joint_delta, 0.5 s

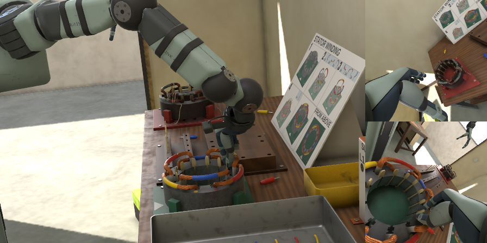R joints 111 48 -12 65 -47 -57 -96, 434 -438 91, -2 2 -100, 10 99 1, 3, tips 12 28 105, 13 49 106, 5 37 61, -8 34 54. L joints 169 -12 -20 139 -23 4 -7, 424 234 298, 1 0 -100, -100 0 -1, 81, tips 13 10 103, 18 -89 104, 3 -89 105, -11 -90 102. Torso joints 781. Base. Camera -48 -1507 574, 32 89 -31, 92 -37 -10

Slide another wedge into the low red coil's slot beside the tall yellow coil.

R677391358716495597518506t500496500i499505500m500500500r500500501 L499502499499500500498500 B500500500
